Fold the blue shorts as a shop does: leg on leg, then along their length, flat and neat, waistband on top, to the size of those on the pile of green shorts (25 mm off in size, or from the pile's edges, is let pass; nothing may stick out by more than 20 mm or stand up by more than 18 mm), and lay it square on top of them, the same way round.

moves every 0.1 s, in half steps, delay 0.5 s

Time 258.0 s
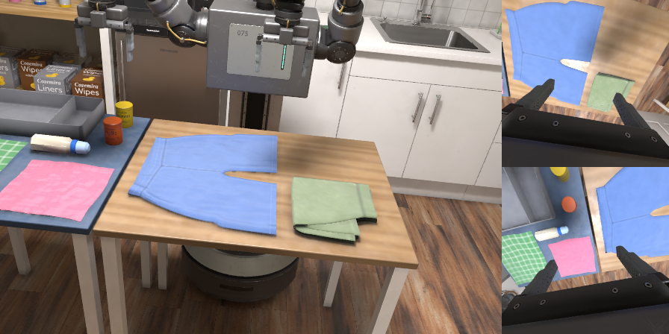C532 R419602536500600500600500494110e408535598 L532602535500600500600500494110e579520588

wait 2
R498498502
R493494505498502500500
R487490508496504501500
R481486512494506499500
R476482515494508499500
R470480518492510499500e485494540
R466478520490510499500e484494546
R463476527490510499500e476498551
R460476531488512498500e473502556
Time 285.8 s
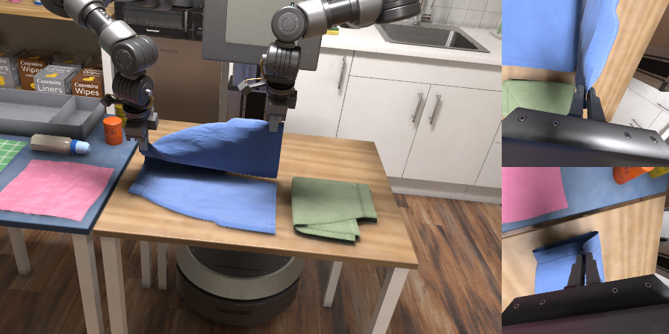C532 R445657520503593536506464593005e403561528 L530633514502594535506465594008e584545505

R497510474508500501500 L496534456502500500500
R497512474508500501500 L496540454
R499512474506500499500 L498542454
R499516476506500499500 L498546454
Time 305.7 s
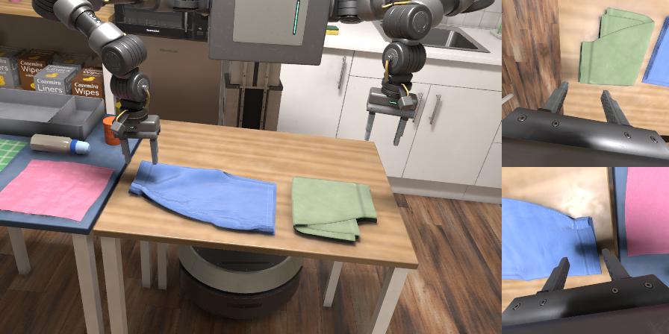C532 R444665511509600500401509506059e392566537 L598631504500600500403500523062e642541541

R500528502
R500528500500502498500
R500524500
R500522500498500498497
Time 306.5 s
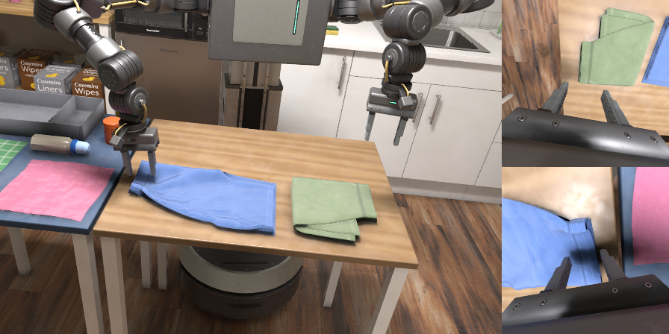C532 R444675511511599500401511506055e392572537 L598631504500600500403500523062e642541541

hold
hold
hold
hold
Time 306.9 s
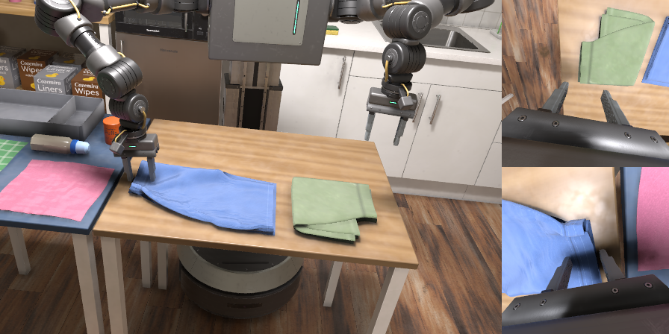C532 R444679511512599499401512506052e392575537 L598631504500600500403500523062e642541541

R502502500500500500497
R504502499500500498500
R506502501
R506502501499500496497
hold
R506502499499500496497
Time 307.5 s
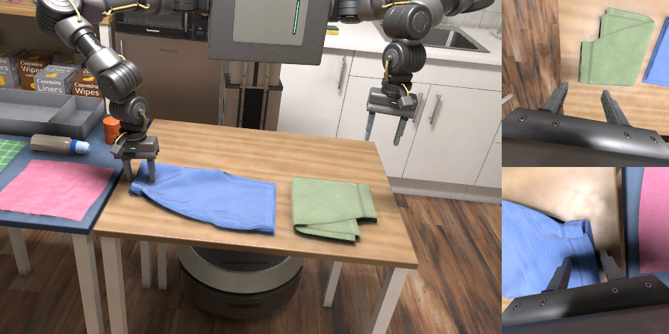C532 R444680511511599499401511506052e392575537 L598631504500600500403500523062e641541541

R508502499499500494500
R508502499499500494497
R510504499501500494500
R510504499501500494497
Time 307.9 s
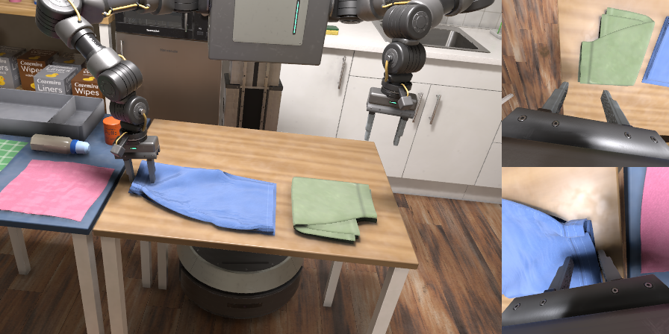C532 R445680511513599499401513506046e392575537 L598631504500600500403500523062e641541541

R512504498499500492500
R510504499499500492497
R510504499
R506504499499500496497
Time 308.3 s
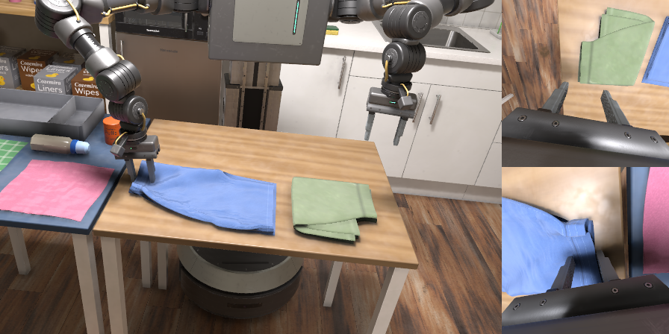C532 R445679511515599499401515506041e391576538 L598631504500600500403500523062e641541541

hold
R504504499500500498497
hold
R504502499500500500496
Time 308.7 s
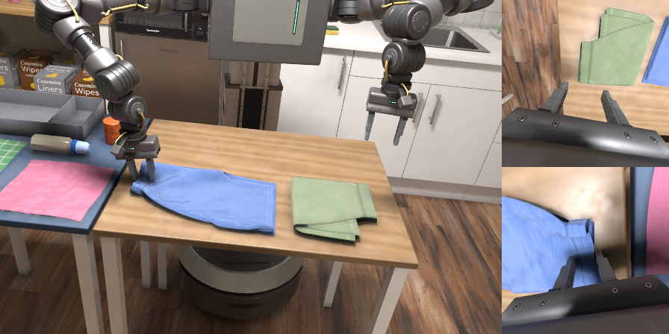C532 R446679511518598499402518506037e391576538 L598631504500600500403500523062e641541541

R506502499
R508500499500500500496
hold
R504500499500500500496
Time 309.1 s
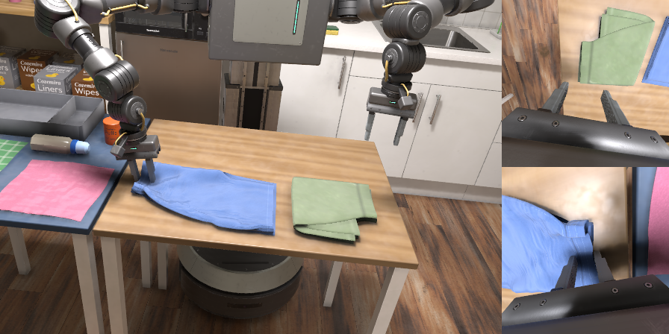C532 R446679511518598499402518506032e391576538 L598631504500600500403500523062e642541541

R504500499
R506500499500500500496
R506500499
R506500499500500500496
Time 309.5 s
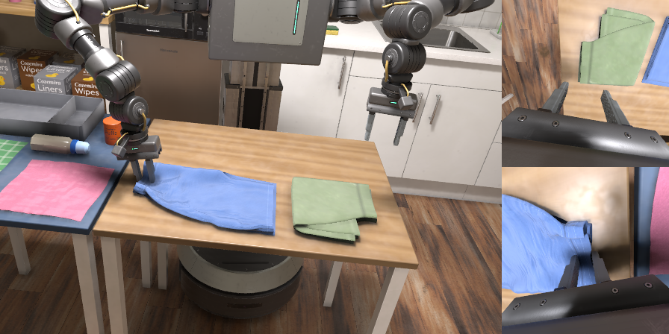C532 R448679511517598499402517506025e392576537 L598631504500600500403500523062e642541541

hold
R502502500500500500496
hold
R500502502500500500497
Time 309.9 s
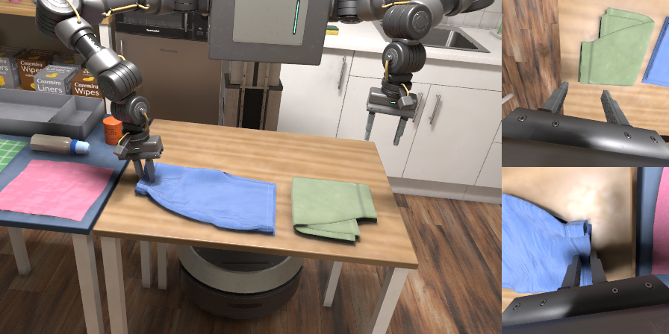C532 R448679511517598499402517506018e392576537 L598631504500600500403500523062e642541541

hold
R500502500500500500497
hold
R498504500
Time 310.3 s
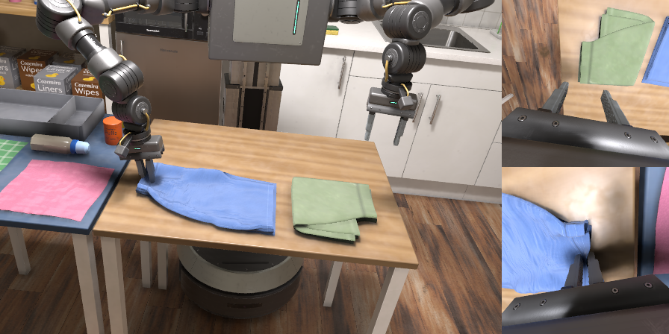C532 R449679511517598499402517506011e392576537 L598631504500600500403500523062e641541541

hold
hold
R498504500500500500506
hold
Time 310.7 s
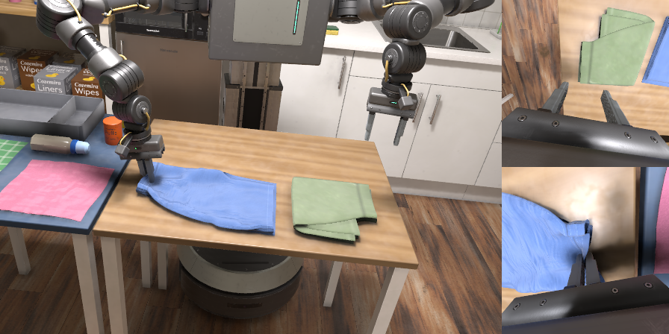C532 R449679511518598499402518506005e392576537 L598631504500600500403500523062e642541541

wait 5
R500496502500500502492
R500488502e503486496
R504480499
R506472499
R508466499
R510460499
R510458499500500502500
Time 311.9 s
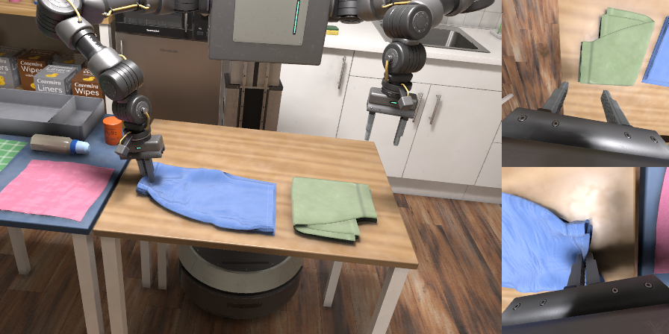C532 R449678511517599498402517506004e392575536 L598631504500600500403500523062e641541541

R512456500501500506500
R514458500501500506500
R516460500503500506500
R514466498
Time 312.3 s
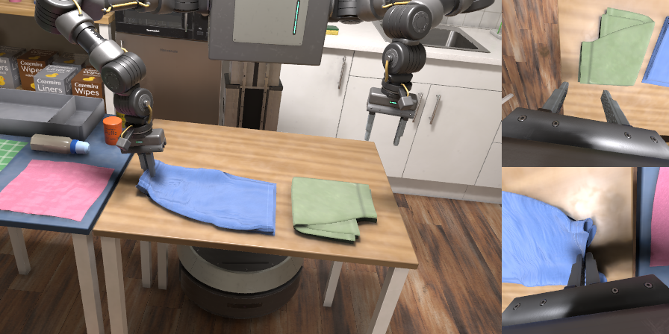C532 R450672511517599499402517506004e392571536 L598631504500600500403500523062e641541541

R512470498501500504500
R510478501
R508482501500500502500
R506490499
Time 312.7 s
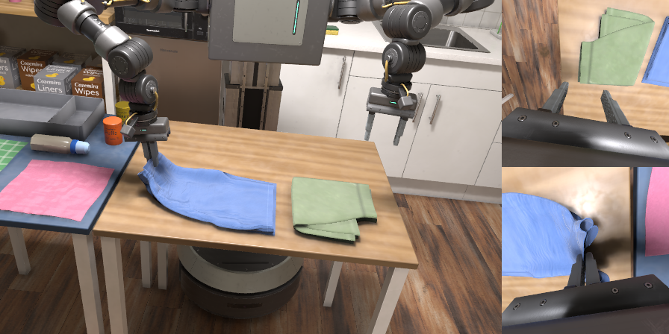C532 R453663511514599499401514506004e395566534 L598631504500600500403500523062e641541541

hold
R500500500
hold
hold
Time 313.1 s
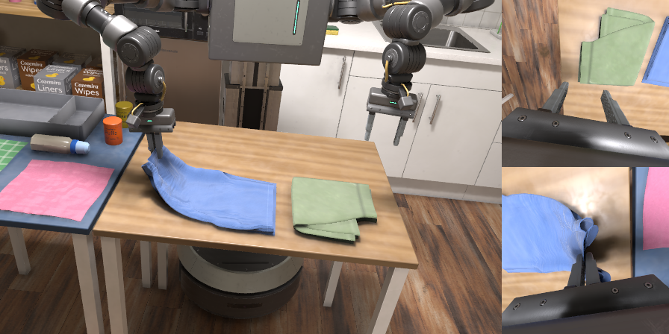C532 R455658511511599499401511506004e397562532 L598631504500600500403500523062e641541541

hold
R508488501500500502500e511484493
R514478500
R520472499501500504500
R520474499
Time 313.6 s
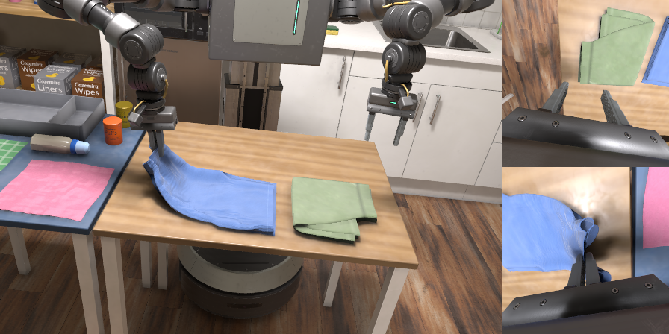C532 R456657511511599499401511506004e398562532 L598631504500600500403500523062e641541541

R524470499501500504500
R526468499501500504500
R528468498501500504500
R534466498501500504500
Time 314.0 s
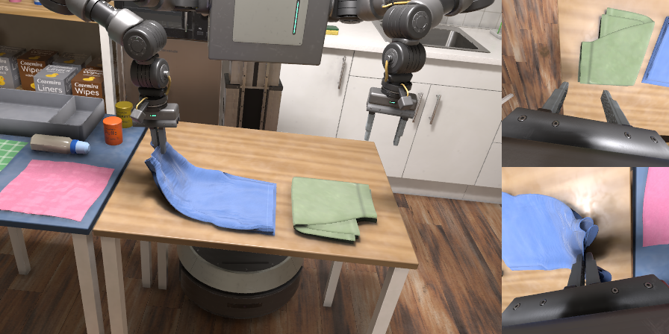C532 R458653511509600500401509507004e400559530 L598631504500600500403500523062e641541541

R540466499501500506500
R544466498501498506500
R548470498501498506500
R554472497501500508500e567470473
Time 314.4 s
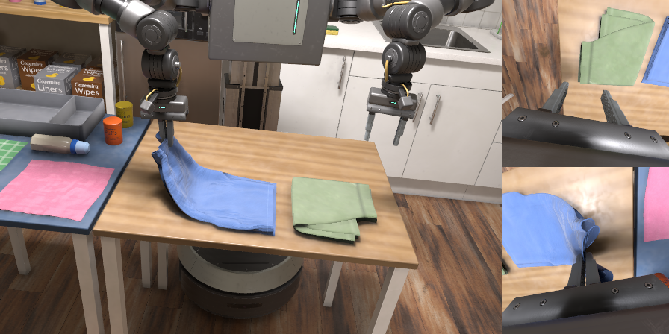C532 R464647510507600500400507507004e406554527 L598631504500600500403500523062e641541541

R562474496501500510500e583466471
R568474495499500510500e594456476
R576476496499500510500e607450482
R580478496499500510500e609460486
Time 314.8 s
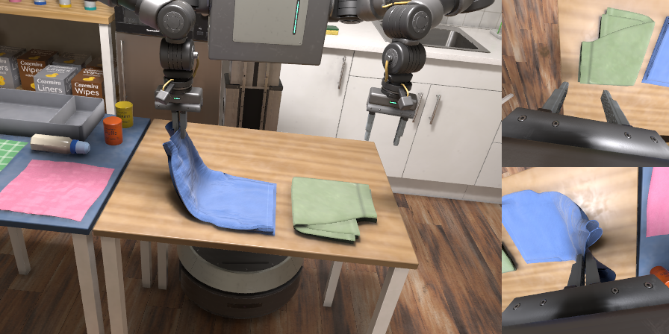C532 R473640510502600500400502506004e416548522 L598631504500600500403500523062e641541541

R578486496502500512500
R578496496501500510500
R578508496501500510500
R580514496499500510500e613500500
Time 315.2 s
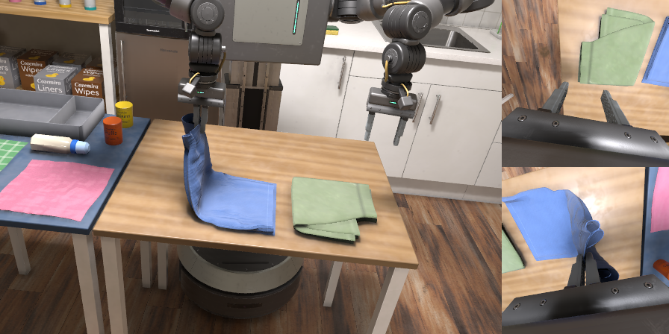C532 R487635509495600500400495506004e435540517 L598631504500600500403500523062e641541541

R576520494499500510500e614496508
R572524495499500508500e602508509
R564528496501500508500e590522509
R556530497501500508500
